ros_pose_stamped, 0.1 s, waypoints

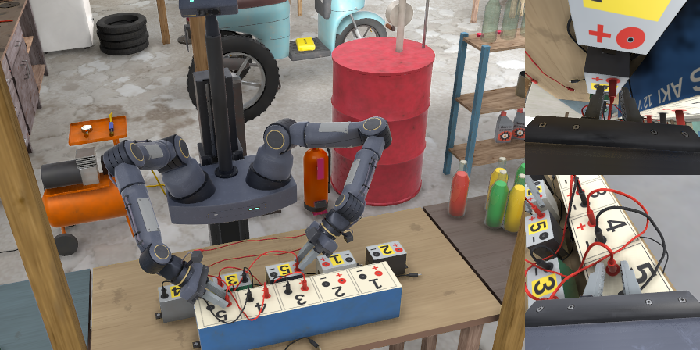R 645 -125 139, 23 73 -64, 95 -31 0, 24. L 525 131 113, 7 -70 -71, 100 10 0, 24. Base. Camera 1856 -227 1282, -83 16 -53, 22 97 -5
right_pose: {position: {x: 0.6448, y: -0.1253, z: 0.1389}, orientation: {x: -0.732, y: -0.533, z: -0.342, w: 0.251}}
right_gripper: {position: 0.0241}
left_pose: {position: {x: 0.5246, y: 0.1307, z: 0.1129}, orientation: {x: 0.621, y: 0.684, z: -0.256, w: 0.283}}
left_gripper: {position: 0.0241}
base: {forward: 0.0000, left: 0.0000, turn_left: 0.000}

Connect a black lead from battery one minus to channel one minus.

right_pose: {position: {x: 0.6433, y: -0.1291, z: 0.1436}, orientation: {x: -0.733, y: -0.536, z: -0.340, w: 0.246}}
left_pose: {position: {x: 0.5243, y: 0.1355, z: 0.1170}, orientation: {x: 0.625, y: 0.683, z: -0.254, w: 0.279}}
base: {forward: 0.0007, left: 0.0005, turn_left: -0.001}
